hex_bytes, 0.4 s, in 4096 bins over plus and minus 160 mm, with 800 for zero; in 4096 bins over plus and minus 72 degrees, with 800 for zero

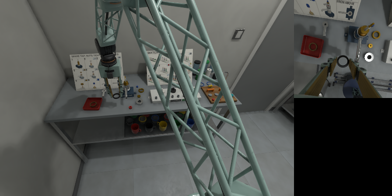R -219 604 677, 0 100 0, 99 0 11, 52. Camera 737, 0 69 72, 100 0 0

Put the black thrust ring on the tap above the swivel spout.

AC59494D3800800800C1F
